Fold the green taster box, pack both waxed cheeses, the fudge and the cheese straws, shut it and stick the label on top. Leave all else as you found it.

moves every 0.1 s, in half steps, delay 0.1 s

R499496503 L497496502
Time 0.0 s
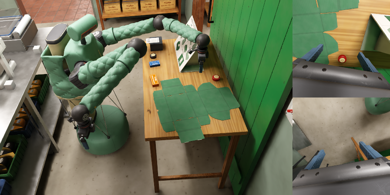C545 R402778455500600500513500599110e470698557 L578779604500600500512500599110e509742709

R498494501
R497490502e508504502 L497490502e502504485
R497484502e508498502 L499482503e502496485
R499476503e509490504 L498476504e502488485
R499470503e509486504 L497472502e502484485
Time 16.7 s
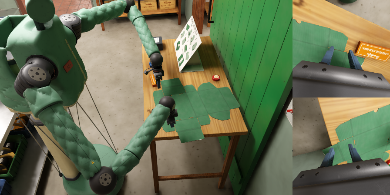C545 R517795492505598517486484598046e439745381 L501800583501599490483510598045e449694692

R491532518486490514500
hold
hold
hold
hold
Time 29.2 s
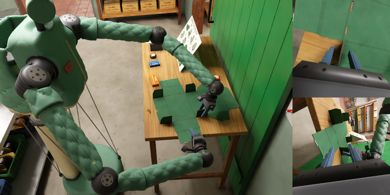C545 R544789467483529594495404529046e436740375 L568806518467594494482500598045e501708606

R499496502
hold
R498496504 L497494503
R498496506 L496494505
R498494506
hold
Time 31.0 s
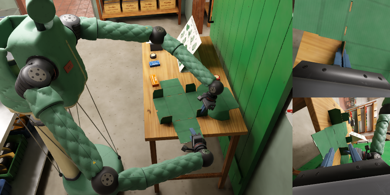C545 R545789468483529594495404529046e437740375 L568806518467594494482500598002e500708606

R495498502 L490478503494500500500e500500496
L493464506490500498500e500494506
R496496500 L497454507486500498500e495496517
R495496502500498500500 L495450511484500498500e495498522
L495458511486500498500
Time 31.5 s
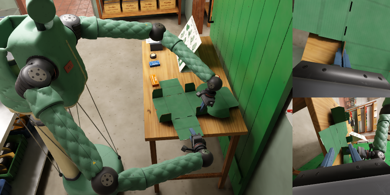C545 R544789468483529594495404529046e436740375 L567798519468594485482509598002e499705616

R497498501 L499468508490500498500
R495502507 L498482506
R494504519 L497490501498500499500
R492506536
R489510547
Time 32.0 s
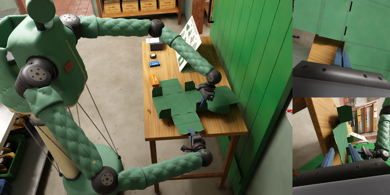C545 R543790470482529594495404528046e437742377 L566793520469593480482515597002e498704620

R487510547
R490506535e518510525
R493504523
R497500512
hold
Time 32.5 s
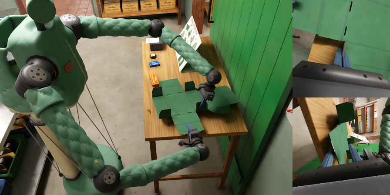C545 R541793479482529594495404529046e438744379 L566793520469593480482515597002e498704620

hold
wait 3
R496498500
hold
hold
hold
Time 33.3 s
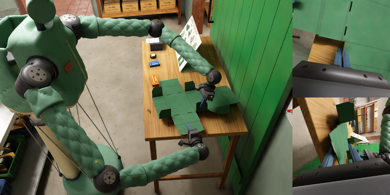C545 R541793479482529594495404529046e437744379 L566793520469593480482515597002e498704620

R497496501500500500460
R497496501500500500460
R497498501500500500460
R497498501500500500461
hold
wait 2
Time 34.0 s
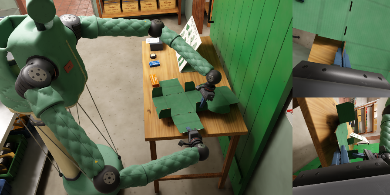C545 R541793479482529594495404528002e437744379 L566793520469593480482515597002e498704620

hold
R498496504492500499500 L497498501
R498494504480502496500 L497502501502500501500
R497496507462500493500 L498508499504500502500
R498502510444500490500e547426491 L498518495506500500500
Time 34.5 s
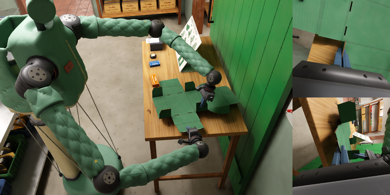C545 R541793479483538591493408538002e438741377 L567794520469593481482514597002e499704619

R497510514430500487500e563410500 L498528495508500501500
R496518520424498486500e573406517 L499534493510500502500
R496524526419498486500e584408538 L499538493511500505500
R494524530423498488500e591420563 L498534495509498504500
R495514528437498490500e579440567 L497526497506498502500
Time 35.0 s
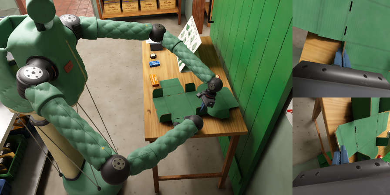C545 R540799485493591541485458590002e455713378 L567804518467594493482501598002e501707608

R495496522464498494500e552468552 L496514498502498501500
R494478519484498498500e531484534 L496504498
R493462523486498497500 L496500498
R491448533478498495500
R490440550470498494500 L496500498
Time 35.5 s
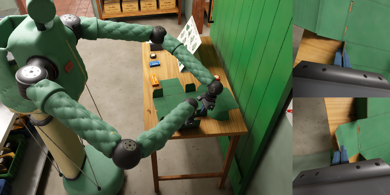C545 R539793490497599516483484597002e465701386 L567806518467594495483499598002e501708606

R489440565467498495500
R486446576465498495500e563456595
R486460576470498494500e560462602
R484470576472498495500
R487484557478498495500
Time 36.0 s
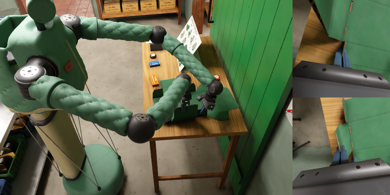C545 R536781506502599487483514598002e477690403 L567806518467594494482500598002e501708606

R493492527490498498500
hold
hold
hold
hold
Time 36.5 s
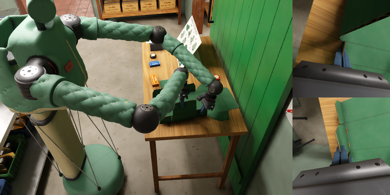C545 R536780511503598480483521596002e482687413 L567806518467594494482500598002e501708606

R497496503 L496496500
L496496500500500500500
hold
hold
R494498493503500499540 L498496499500500500540
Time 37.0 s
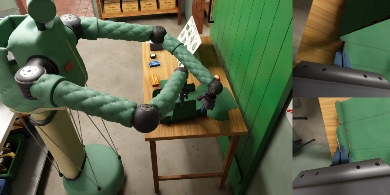C545 R535780511503598479483521596002e482687413 L567806518467594494482500598002e501708606

R492498488504502500540 L498496499500500500540
R495496481510502502540 L498496499500500500540
R499490476514500503540 L498492499500500500540
R502472468520500504540 L506468500500500500540
R503450467524500503540 L516440504499500502540
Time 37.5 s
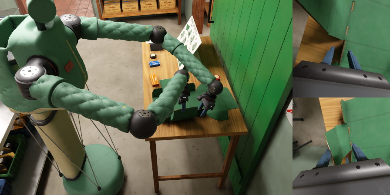C545 R535779507502599487483513598076e479688407 L567805518466594494482500598042e501708606

R504438465524500503526e471494443 L516420524500500506540
R499442471522494505500 L507420551498502514540
R477472488514460503500 L493448586495500524500e500496515
R454508507504426500500 L475488609493500532500
R443528518497410497500 L464518593495500528500
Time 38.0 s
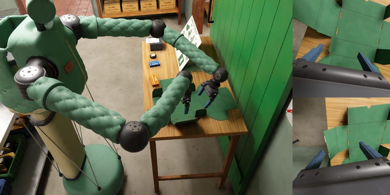C545 R533768501498600505463495593110e472686392 L569789532454589492483500598109e501701614

R445530519497408497500e508512516 L459536557496500520500
R444528516499408497500e507506514 L460542525
R441526513499408497500e507508514 L461544501
R439534512499404497500e505518513 L463546491
R444546510497410497500e507522516 L464546492
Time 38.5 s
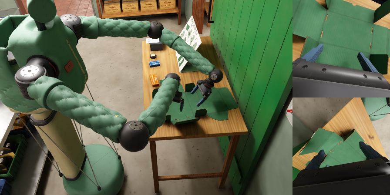C545 R516778506499600501403498523110e471688392 L558801542444582490483500599109e496710623

R457574511499430497500e508536523 L466544493
R468602509498450499500e507556526 L465544495
R483602504500474500500e505558526 L472536495
R493590501 L476530495
R498550499 L481520494
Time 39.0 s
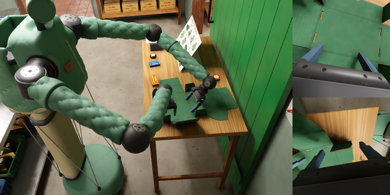C545 R510802508499600500401499483110e472699397 L551812541444582490483500598109e494715624

L483516495
L483518495
hold
R499498497
hold
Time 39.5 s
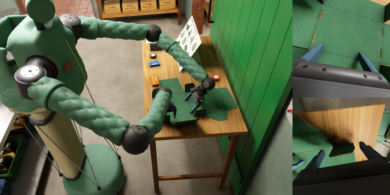C545 R509804508499600500401500483110e472701397 L550813541444582490483500598109e494715624

hold
hold
hold
R499498497
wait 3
R491496505498500499480
R488496513498502499500
R502496512
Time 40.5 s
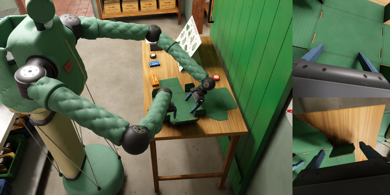C545 R509804508500600500401500483104e473701398 L550813541444582490483500598109e494716624

R519494508
R523486503
R519476501
R525468502
R537464504
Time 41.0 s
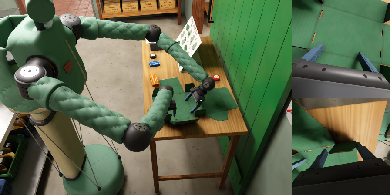C545 R512801510499600499401499484091e474699400 L550813541444582490483500598109e494716624

R553464507
R555468509502500496500e514486523
R494490519502500490500e506498511
R428518529503500486500e497518501
R412546542503500486500
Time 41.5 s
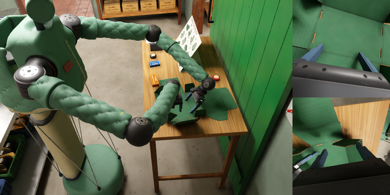C545 R517795514502600500401502484090e476697402 L550813541444582490483500598109e494716624

R431560552503500488500
R461566558502500490500
R485558559
R505524545
R513492531501500498500e512500533
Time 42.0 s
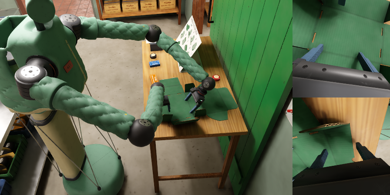C545 R505811528509600501402509484090e478709414 L550813541444582490483500598109e494716624

R518472514
R522466505
R532464502500500500500
R542466504501500503500
R549476507500500504500
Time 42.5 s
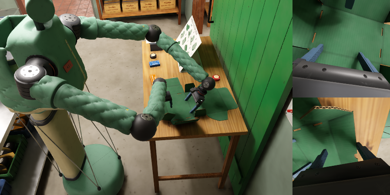C545 R510803532508600501402508484091e480704416 L550813541444582490483500598109e494716623

R549488507500500504500
R542506504500500506500
R530524501499500508500
R522538500498500510500e504526532
R515546500498500510500
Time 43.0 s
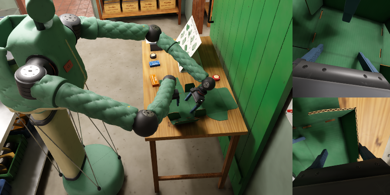C545 R520805534500600500401500484090e482706423 L550813541444582490483500598109e494716624

R509542499499500508500
R503532497500500506500
R499520497
R499514497
R499516497
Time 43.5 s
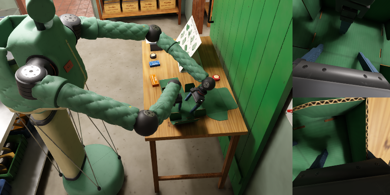C545 R522813534495600499401494484090e482710425 L550813541444582490483500598109e494716624

R497520497
R497520497
hold
hold
R503518499499500508486 L505488504500504500480
